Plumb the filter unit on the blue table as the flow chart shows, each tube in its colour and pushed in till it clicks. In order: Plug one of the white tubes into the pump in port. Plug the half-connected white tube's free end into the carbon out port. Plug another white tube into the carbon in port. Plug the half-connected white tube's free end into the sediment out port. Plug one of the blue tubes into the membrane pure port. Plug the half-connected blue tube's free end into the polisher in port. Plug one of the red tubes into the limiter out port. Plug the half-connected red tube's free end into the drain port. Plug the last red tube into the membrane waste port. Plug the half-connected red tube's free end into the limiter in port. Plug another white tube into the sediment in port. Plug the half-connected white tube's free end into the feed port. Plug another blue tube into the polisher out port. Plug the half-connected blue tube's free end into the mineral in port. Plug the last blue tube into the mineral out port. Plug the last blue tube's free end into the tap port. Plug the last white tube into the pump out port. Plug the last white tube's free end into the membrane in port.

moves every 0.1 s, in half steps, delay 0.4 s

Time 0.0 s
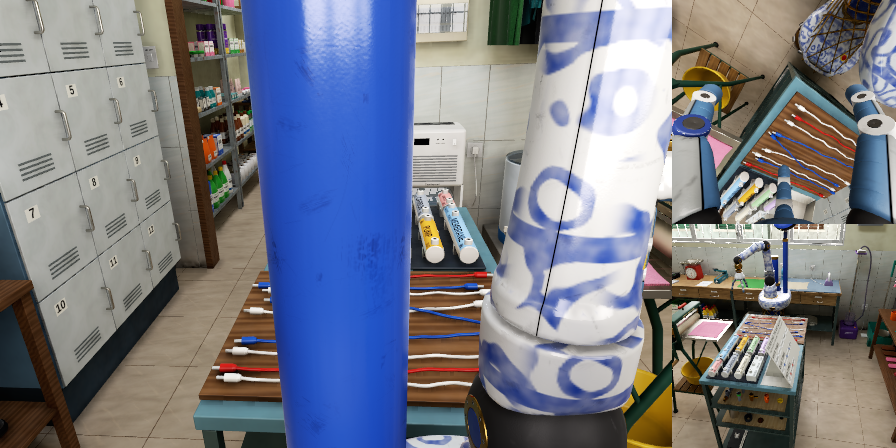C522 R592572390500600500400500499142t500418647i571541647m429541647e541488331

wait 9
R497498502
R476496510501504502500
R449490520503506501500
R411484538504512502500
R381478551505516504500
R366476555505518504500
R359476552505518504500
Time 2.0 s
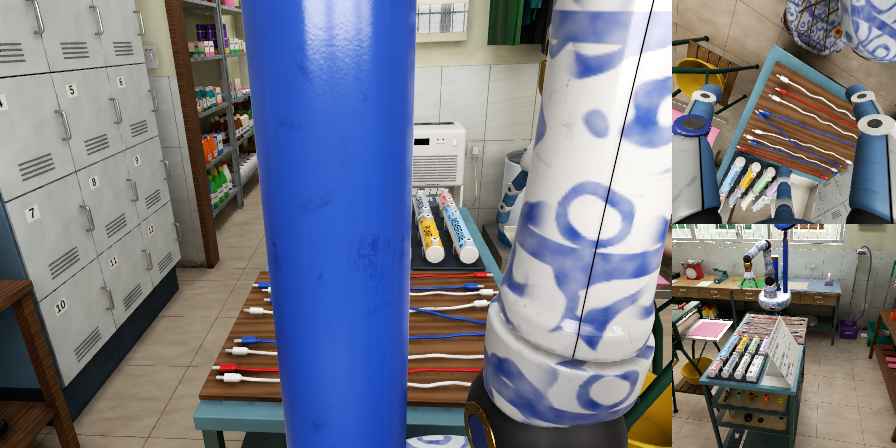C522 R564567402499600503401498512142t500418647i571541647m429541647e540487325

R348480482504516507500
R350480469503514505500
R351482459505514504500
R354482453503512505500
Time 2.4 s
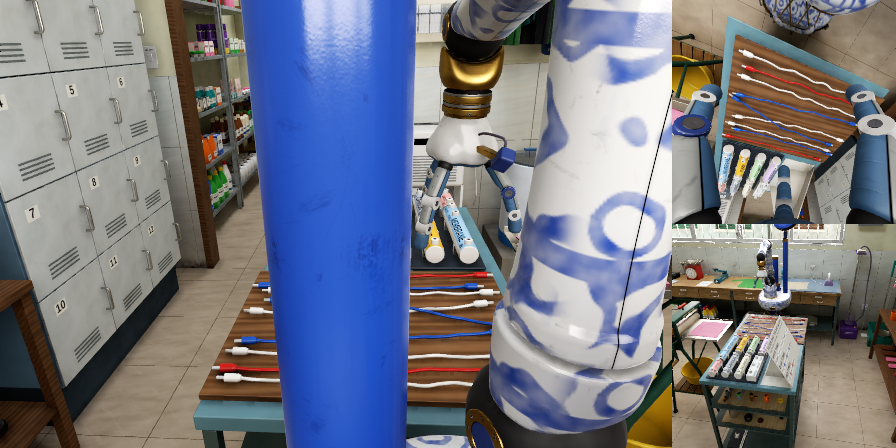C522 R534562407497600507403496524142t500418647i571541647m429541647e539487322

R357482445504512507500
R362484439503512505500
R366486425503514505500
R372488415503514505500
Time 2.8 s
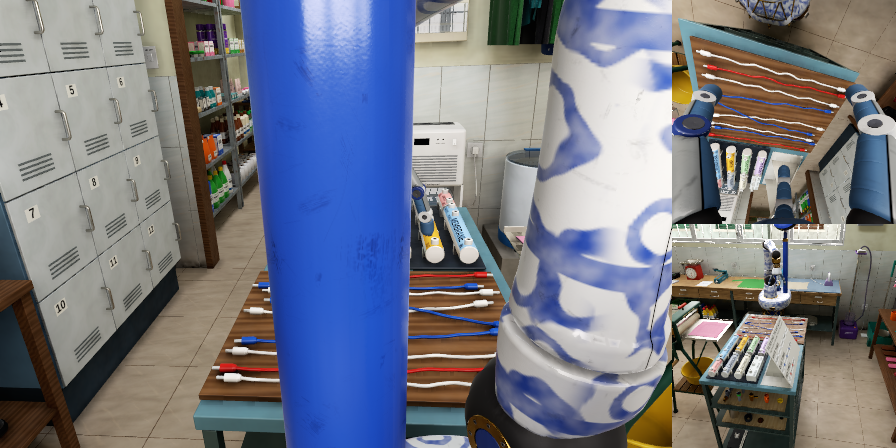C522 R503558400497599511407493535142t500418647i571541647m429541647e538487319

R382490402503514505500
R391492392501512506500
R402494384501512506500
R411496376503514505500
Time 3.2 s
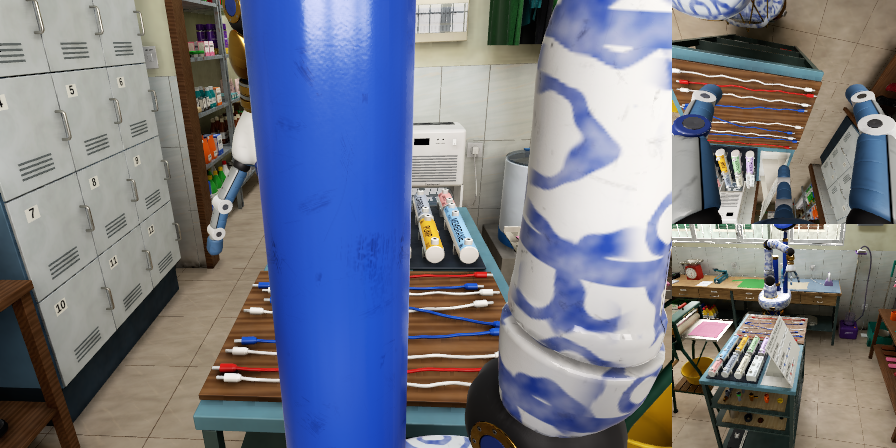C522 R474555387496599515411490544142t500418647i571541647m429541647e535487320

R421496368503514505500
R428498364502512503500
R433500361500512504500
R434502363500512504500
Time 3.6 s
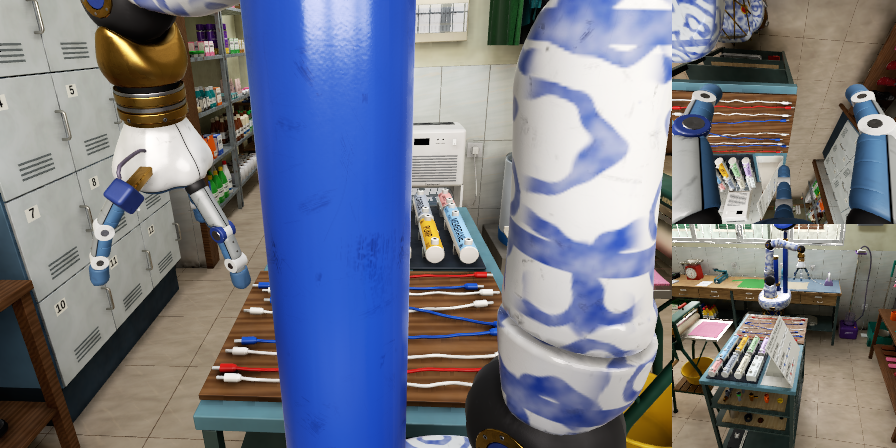C522 R452553364495598518416486552142t500418647i571541647m429541647e531487322

R435502364502512503500
R437500368502512503500e406524506
R450502395499510503500
R468502426499506503500
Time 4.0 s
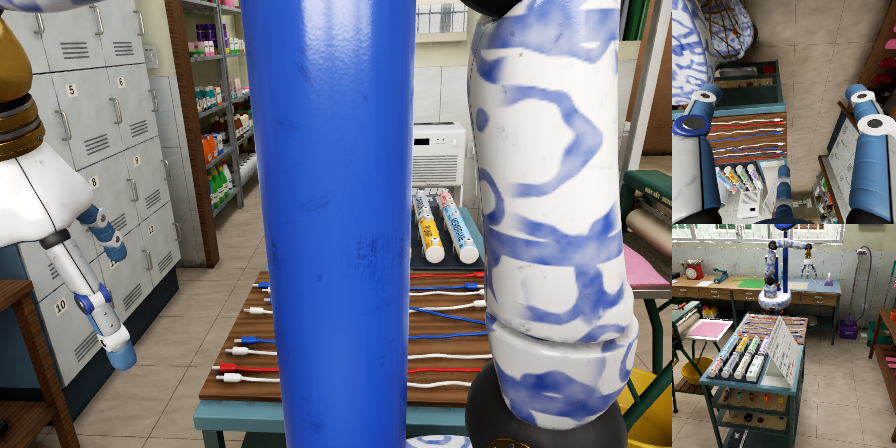C522 R437553336495598521421483559142t500418647i571541647m429541647e523488325

R483500463
hold
R500500500
hold
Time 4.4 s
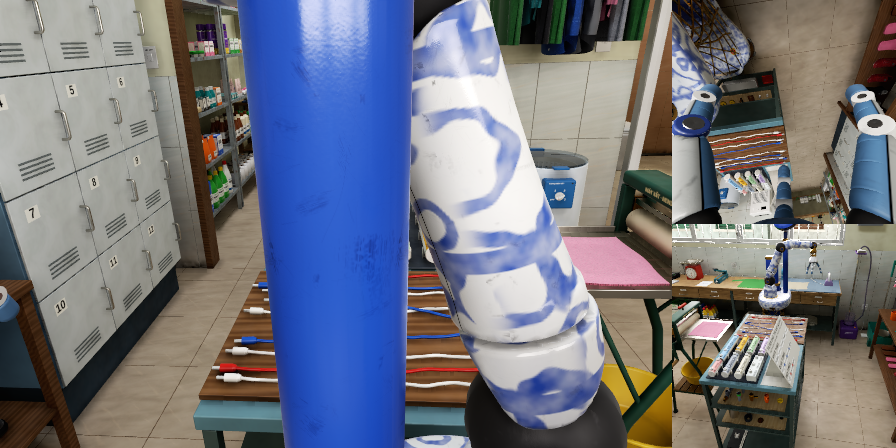C522 R426553312496597523427481565142t500418647i571541647m429541647e506492327

hold
R501490502e500490500
R501472502e500474500
R500458500e500462500
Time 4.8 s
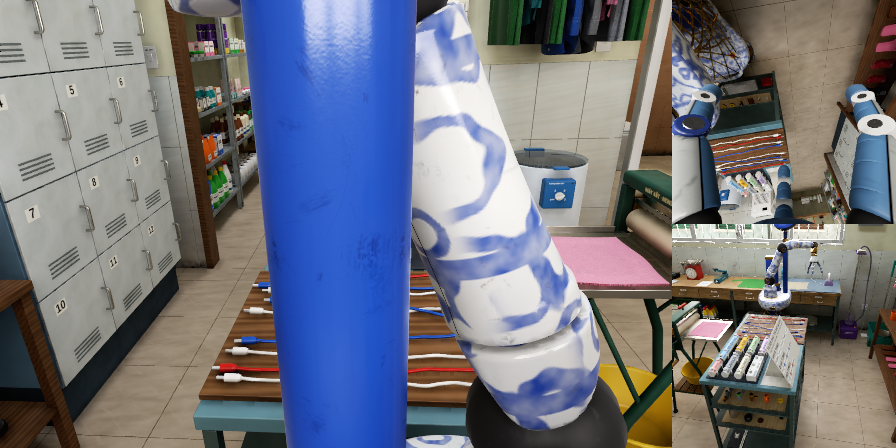C522 R424553309495597523427480565142t500418647i571541647m429541647e502494326

R500450500e497458499
R500450500e497458499
R500456500e500458500
R500472500e500460500
R500488500e500476500
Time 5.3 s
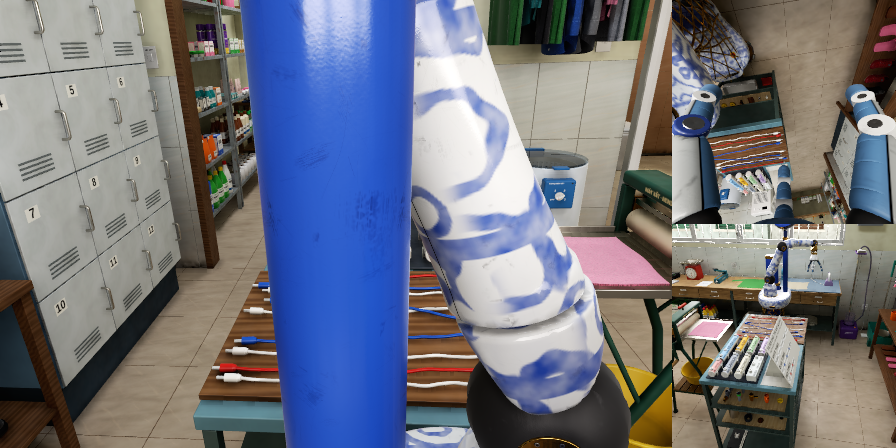C522 R424548309495597523427480565142t500418647i571541647m429541647e502489326

hold
hold
hold
hold
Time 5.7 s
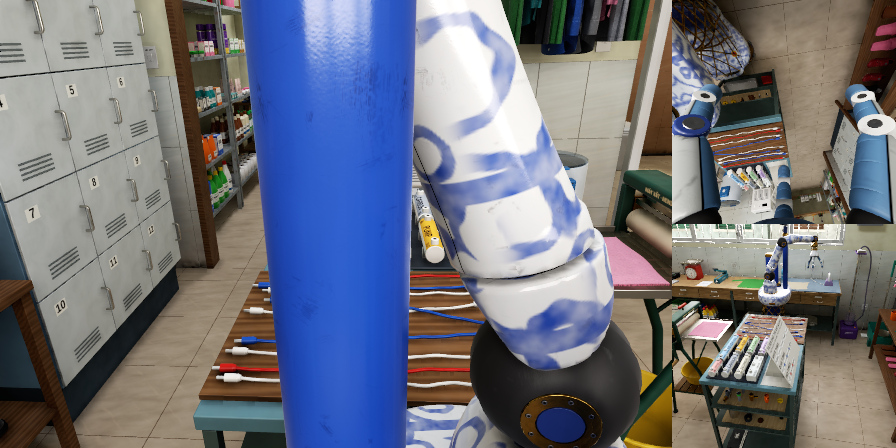C522 R424539309495597523427480565142t500418647i571541647m429541647e502481326

hold
B500503500
B501507499
B501512498
B501517498
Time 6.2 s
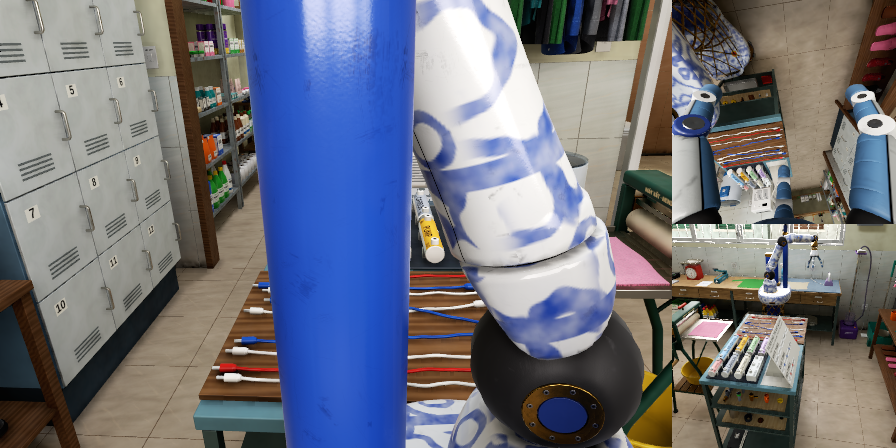C522 R424539309495597523427480565142t500418647i571541647m429541647e502480326

B501522497
B502526497
B502530496
B503534496
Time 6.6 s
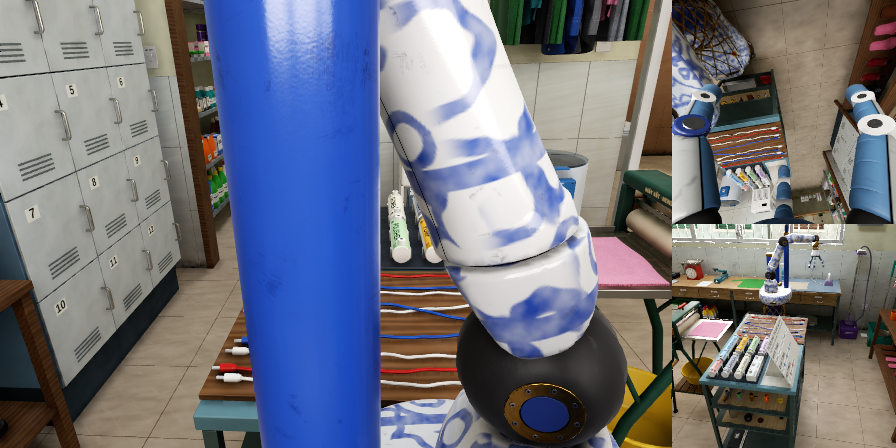C522 R421539310495597523427480566142t500418647i571541647m429541647e500480327

B503537495
B503540495
B503542494
B504546494
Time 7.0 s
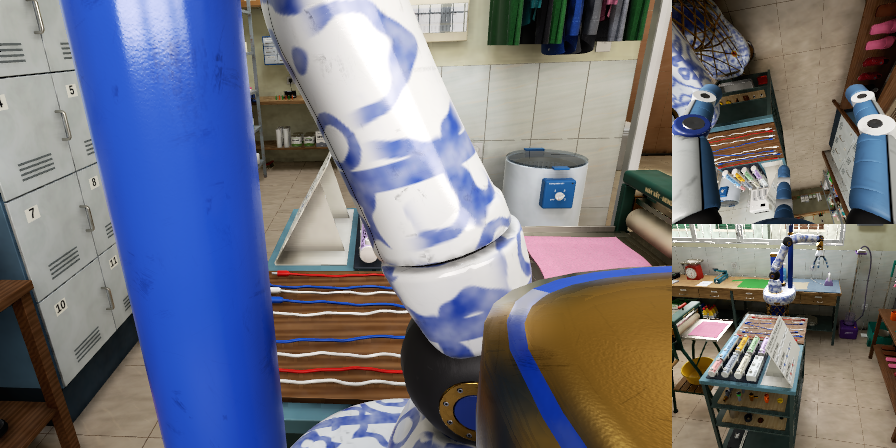C522 R410539311495597523428480566142t500418647i571541647m429541647e489480328

B504547494
B503548494
B503550494
B504550494
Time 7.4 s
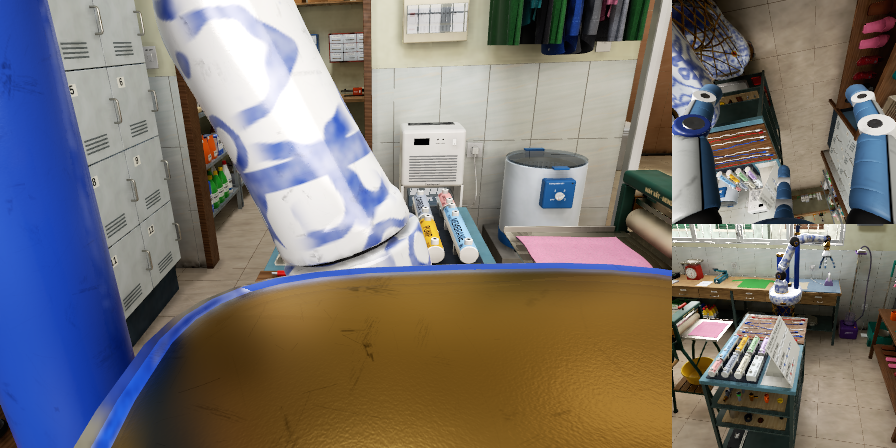C522 R393539314495597523429480567142t500418647i571541647m429541647e473480329

B504549493
B504549493
B504548494
B504547494
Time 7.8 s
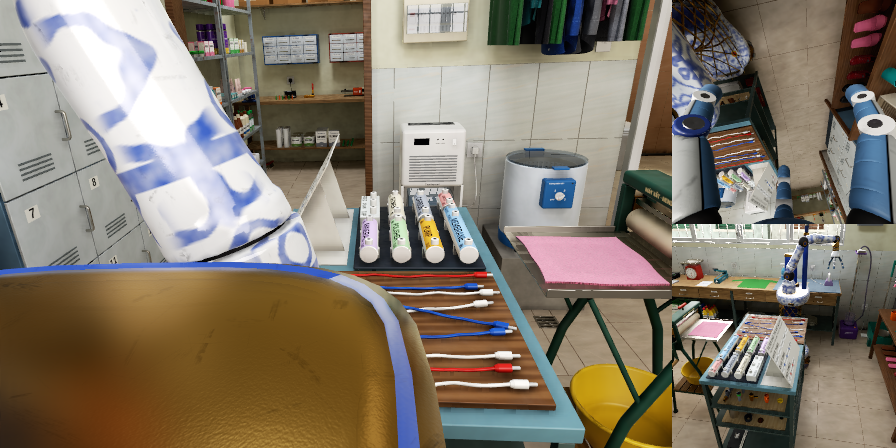C522 R372539318496597523430480569142t500418647i571541647m429541647e453480332

B503544494
B503542495
B503539495
B503536495
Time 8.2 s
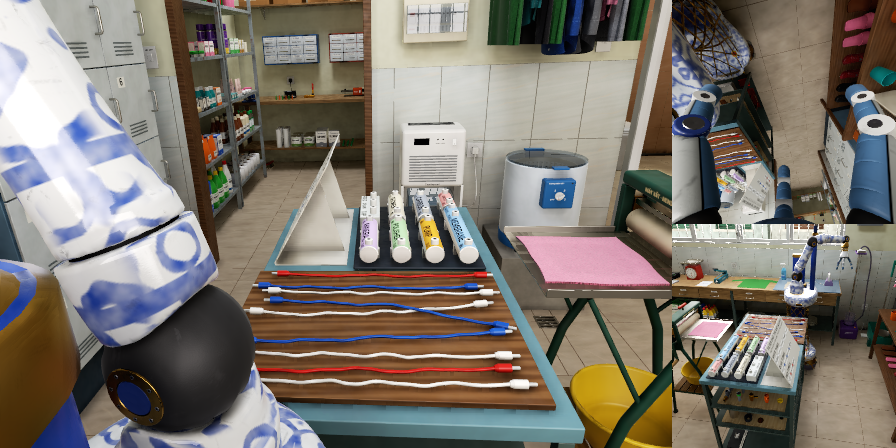C522 R354539322496597524431480570142t500418647i571541647m429541647e433480335

B502533496
B502529497
B502526497
B502520497
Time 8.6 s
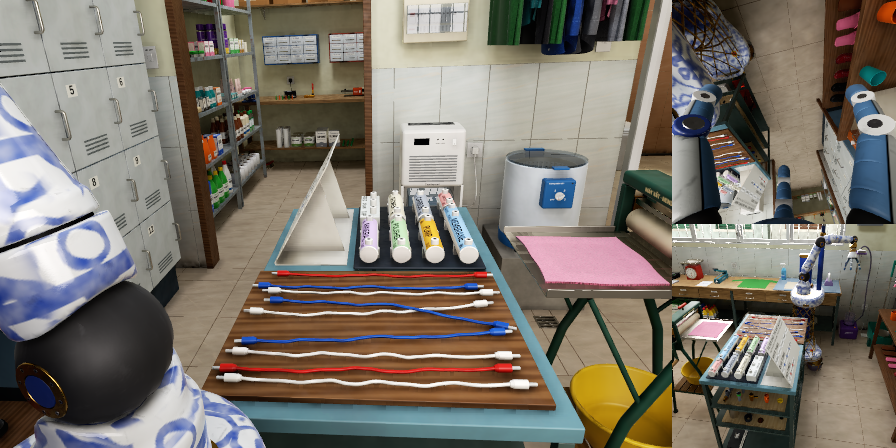C522 R337539326497597524432480571142t500418647i571541647m429541647e416480338

B501516497
B500511498
B500507499
hold
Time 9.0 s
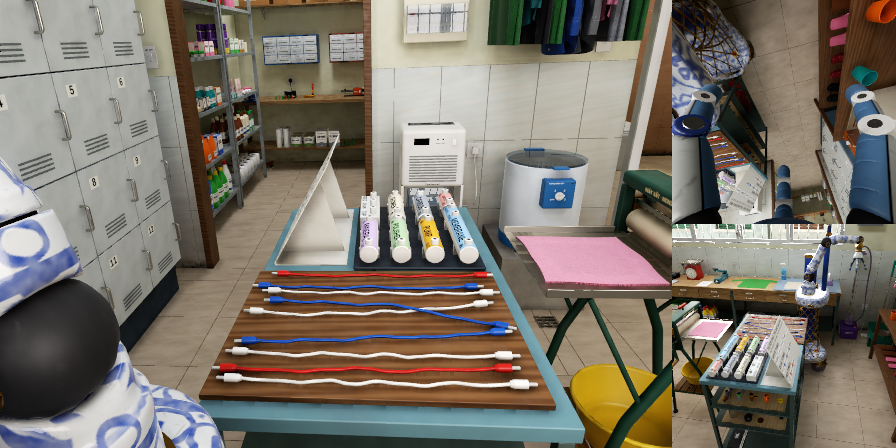C522 R323539330497597524433480572142t500418647i571541647m429541647e404480340

B500503495
B500506489
B500510482
B501513476
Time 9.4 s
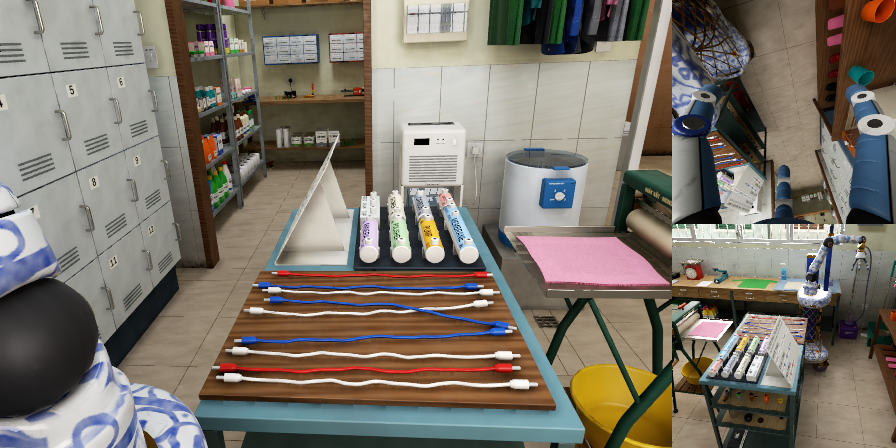C522 R319539330497597524433480572142t500418647i571541647m429541647e399480340

B501517469
B501522462
B501525457
B501528451
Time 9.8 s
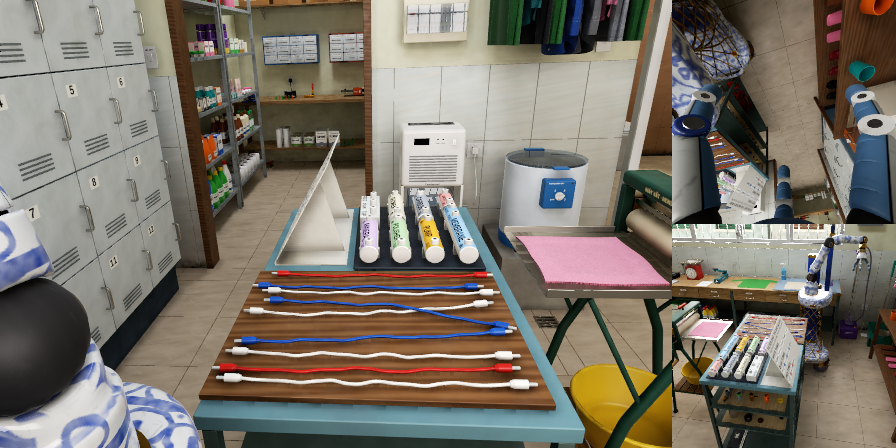C522 R317539335498597524436480575142t500418647i571541647m429541647e397480342

B501530446
B502533441
B502536437
B502539432
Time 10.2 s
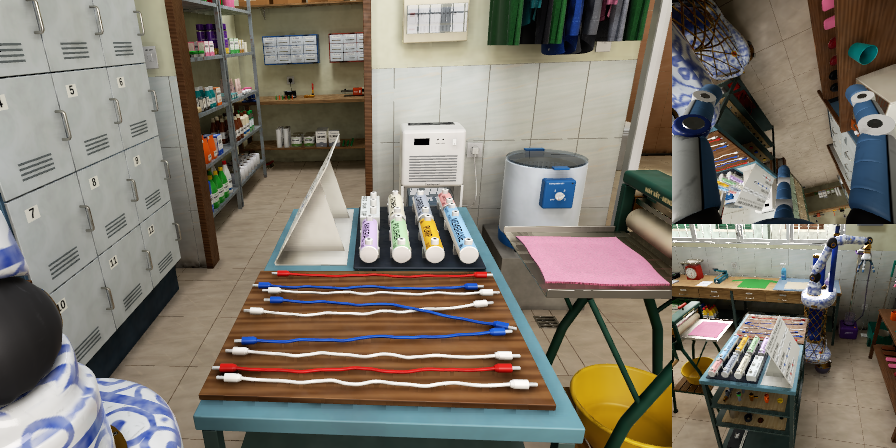C522 R310539349501597524445480581142t500418647i571541647m429541647e391480346

B503542427
B503543425
B503545421
B503546419
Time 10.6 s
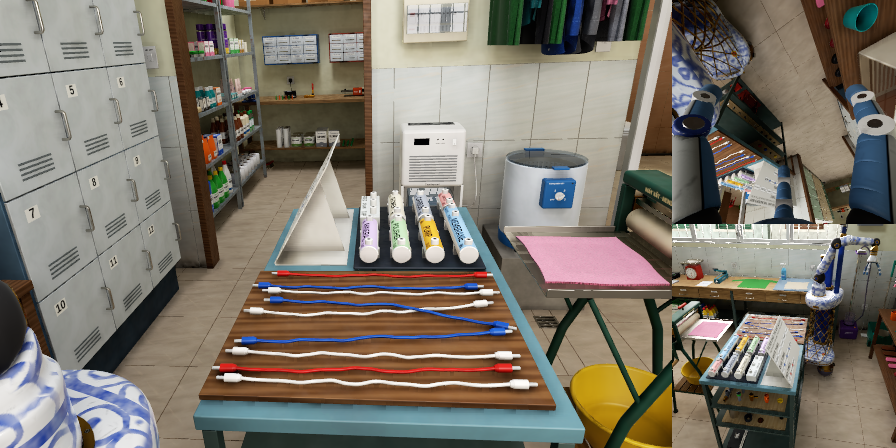C522 R303539372505597523460480590142t500418647i571541647m429541647e383480355

B504547419
B504547417
B504548415
B503549414
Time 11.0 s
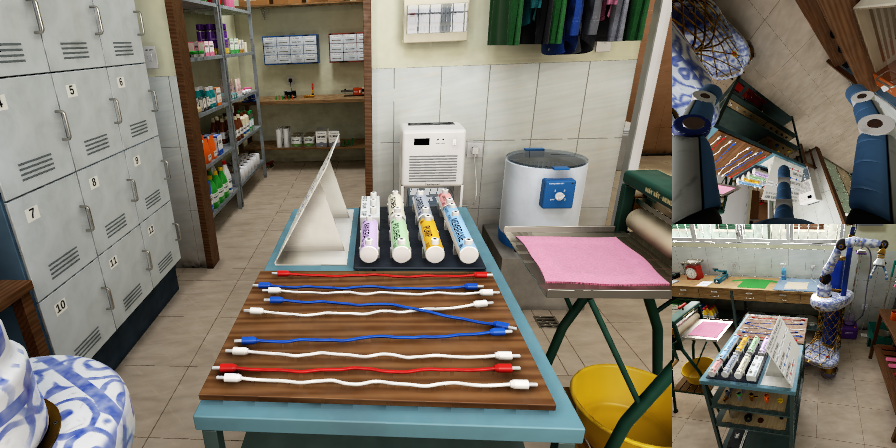C522 R300539402510597522481480596142t500418647i571541647m429541647e374480367

B503549414
B504548416
B504547417
B503546420
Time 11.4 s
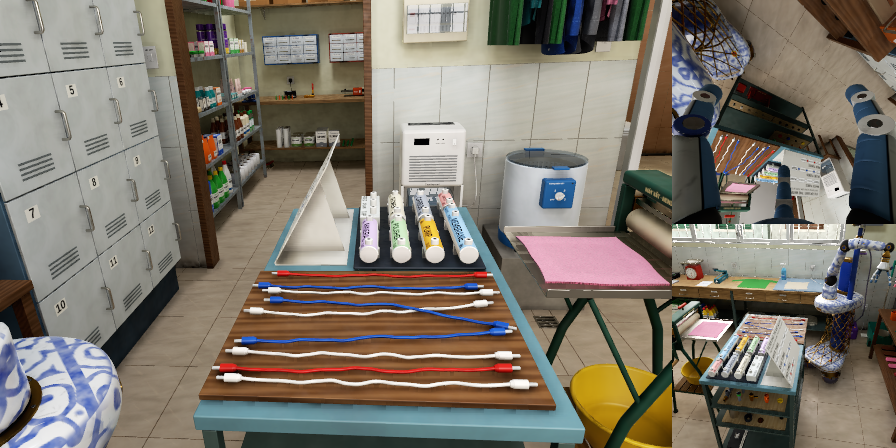C522 R305539435515597519505480598142t500418647i571541647m429541647e368480384

B503545422
B503544424
B503541428
B503539432
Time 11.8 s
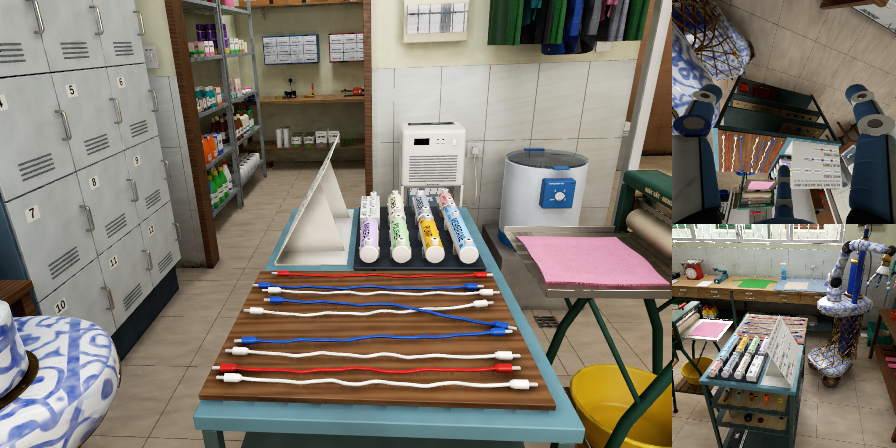C522 R317539467519597514529481594142t500418647i571541647m429541647e366480401

B502537434
B502534440
B502531446
B501528451
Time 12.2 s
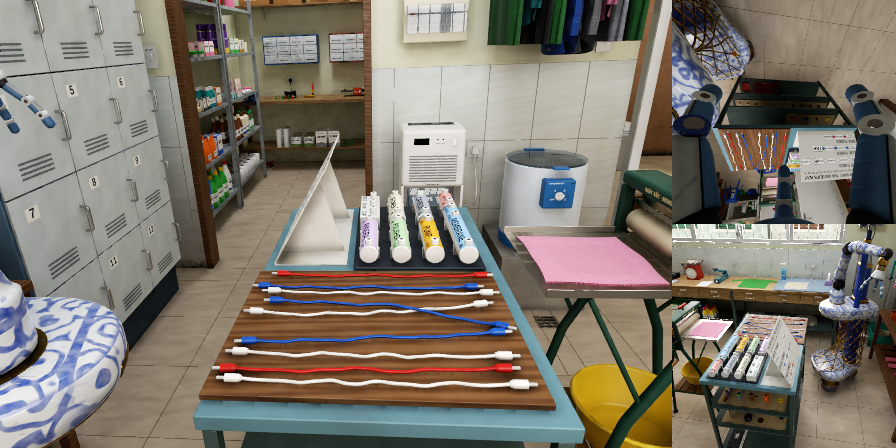C522 R334539491522597510548480585142t500418647i571541647m429541647e367480417

B501525455
B501522462
B501519467
B500515474
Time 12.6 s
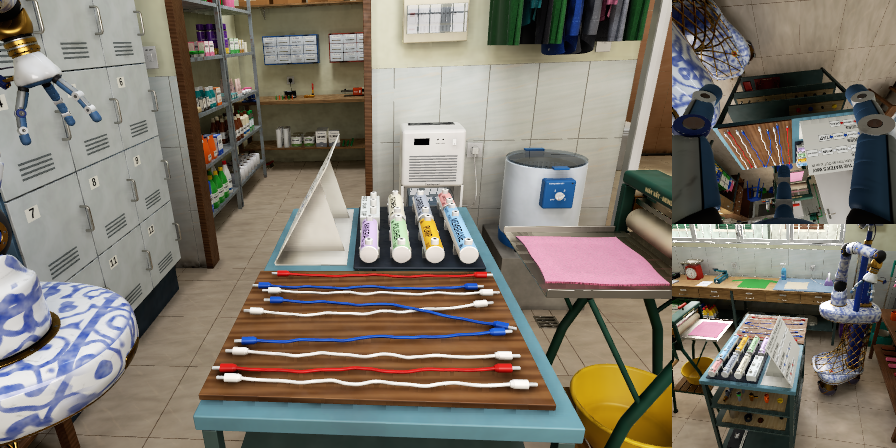C522 R349539506523597507561480577142t500418647i571541647m429541647e371480429

B500511480
B500507487
B500504493
B500503498
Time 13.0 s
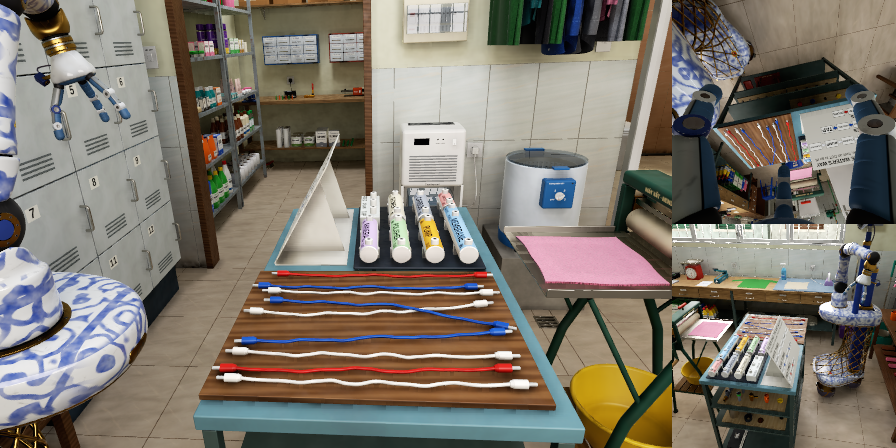C522 R362539515523597504569481569142t500418647i571541647m429541647e375480436

B500505500
B500509501
B501513501
B501517500
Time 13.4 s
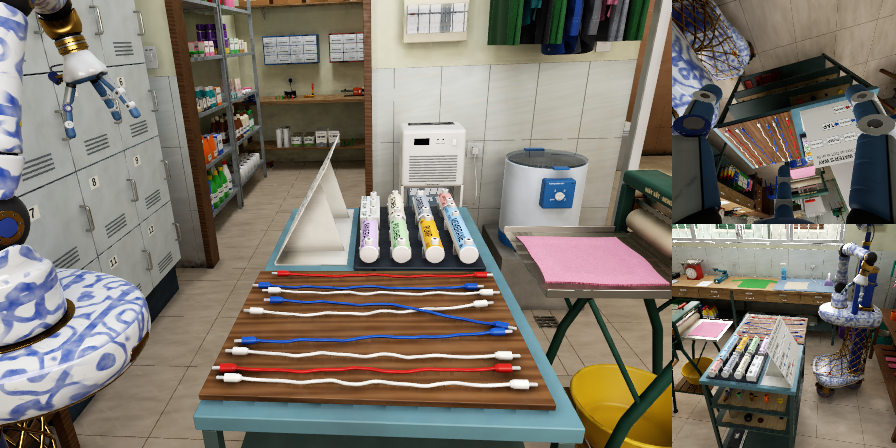C522 R367539518524597503572480566142t500418647i571541647m429541647e377480439

B501522500
B501527500
B501530500
B501534500
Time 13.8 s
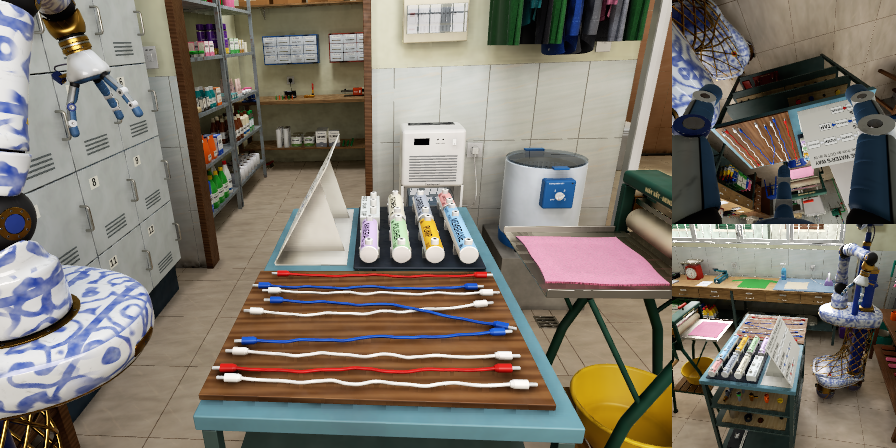C522 R367539522524597503572480566142t500418647i571541647m429541647e377480442

B501536500
B502539500
B502543500
B502545500
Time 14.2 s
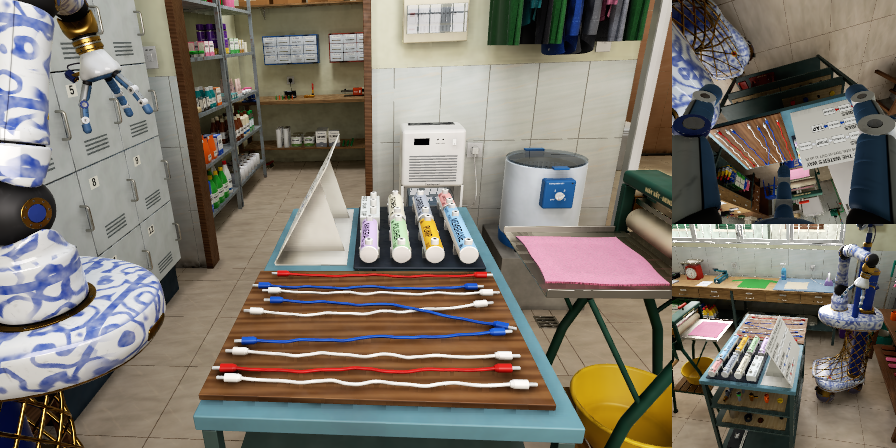C522 R369539534524597503572480566142t500418647i571541647m429541647e378480453

B502546500
B502548500
B502549500
B502549499
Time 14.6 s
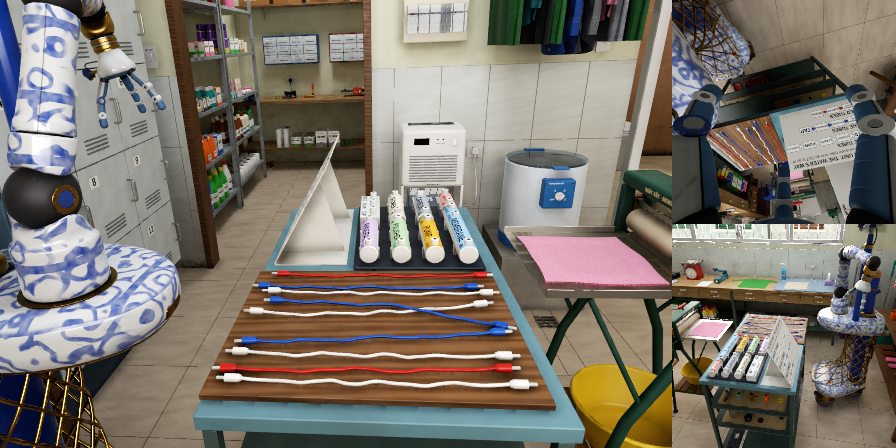C522 R371539551524597503572480566142t500418647i571541647m429541647e380480469

B502550499
B502548500
B502549500
B502547500
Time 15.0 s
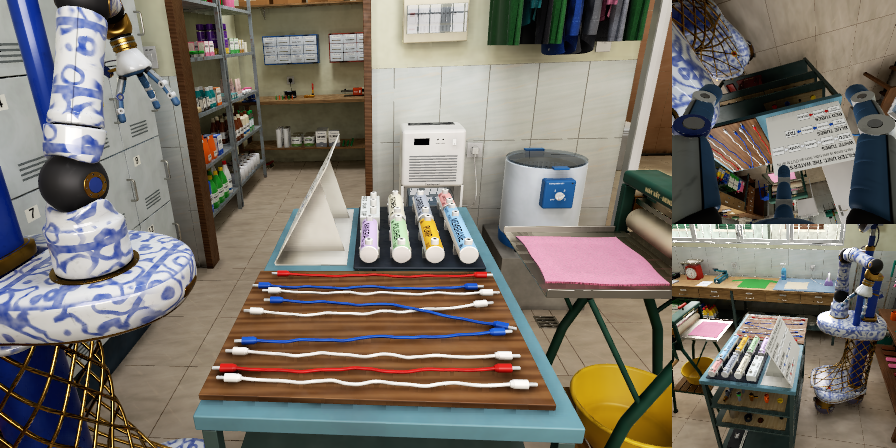C522 R373539571524597503572480566142t500418647i571541647m429541647e383480489

B502547500
B502544500
B502542500
B501538500
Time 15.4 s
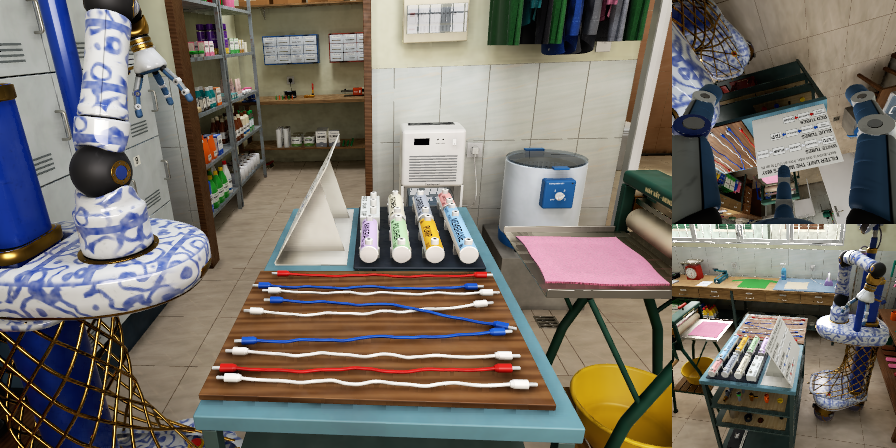C522 R376539588524597503572480566142t500418647i571541647m429541647e385480509

B501536500
B501532500
B501529500
B501525500
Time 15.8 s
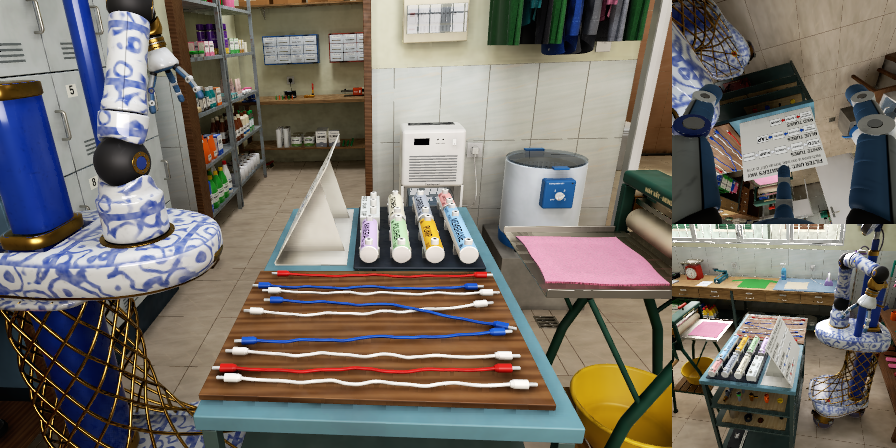C522 R379539609524597503572480566142t500418647i571541647m429541647e388480527

B501521500
B501516500
B501512500
B500508500
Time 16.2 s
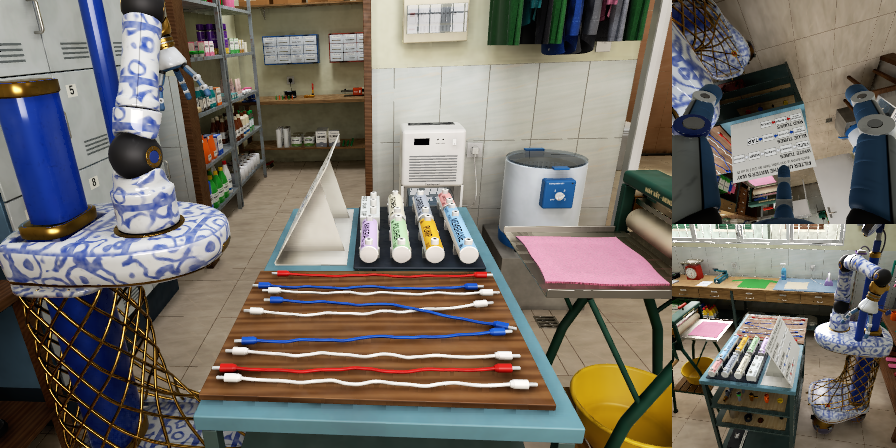C522 R380539622524597503572480566142t500418647i571541647m429541647e389480541

hold
hold
hold
hold
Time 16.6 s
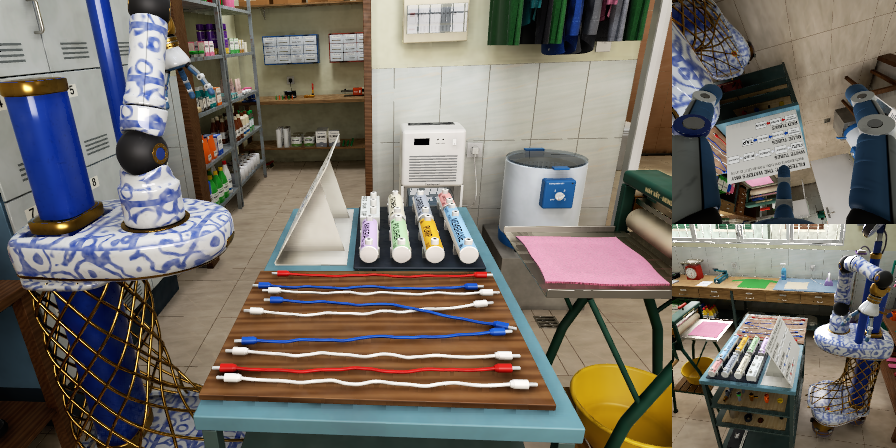C522 R381539628524597503572480566142t500418647i571541647m429541647e391480548

hold
hold
R525500495502504499500t500503500i498499500m502499500
R553500492506510499500t500508500i493496500m507496500
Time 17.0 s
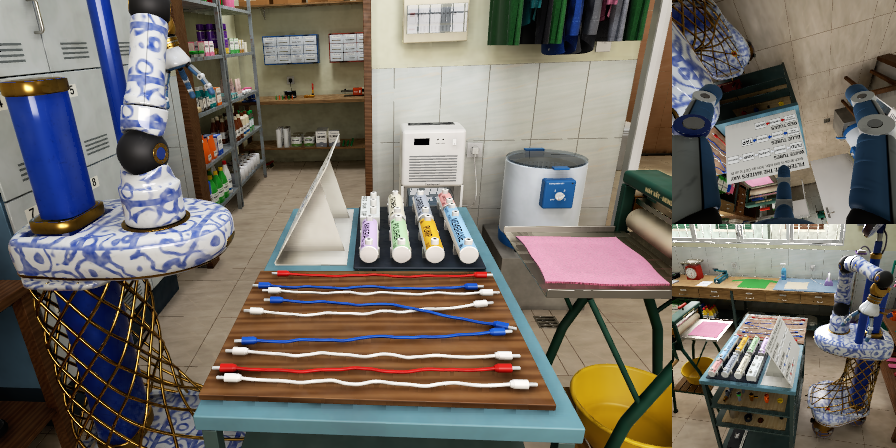C522 R381539629524597503572480566142t500418647i571541647m429541647e391480549

R591498486510516497500t500512500i490494500m510494500
R619498482513520495500t500510500i491495500m509495500
R636500479515524494500t500508500i491495500m509495500
R637500478516526495500t500506500i491495500m509495500
